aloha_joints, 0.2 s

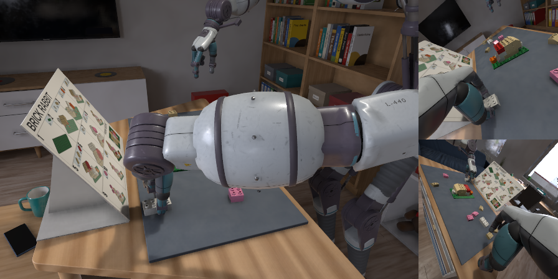R joints 92 95 -91 125 79 -34 0, 511 -426 181, 0 0 -100, 85 52 0, 48, tips 21 11 153, 21 105 154, 9 54 92. L joints 79 31 -66 63 100 -65 -70, 804 131 32, 0 -4 -100, -4 100 -4, 12, tips 21 -34 153, 23 -79 155, 9 -55 84. Torso joints 485. Camera 864 662 471, -29 -84 -47, -95 32 1
[1.380, 0.545, -1.159, 1.105, 1.740, -1.128, -1.230, 0.10, 0.021, -0.034, 0.153, 0.023, -0.079, 0.155, 0.009, -0.055, 0.084, 1.598, 1.660, -1.593, 2.176, 1.376, -0.596, -0.004, 0.41, 0.021, 0.011, 0.153, 0.021, 0.105, 0.154, 0.009, 0.054, 0.092, 0.485]

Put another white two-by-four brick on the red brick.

[1.380, 0.545, -1.159, 1.105, 1.740, -1.128, -1.230, 0.00, 0.024, -0.063, 0.143, 0.028, -0.051, 0.144, 0.009, -0.055, 0.080, 1.598, 1.660, -1.593, 2.176, 1.376, -0.596, -0.004, 0.41, 0.021, 0.010, 0.153, 0.021, 0.105, 0.154, 0.009, 0.054, 0.092, 0.485]
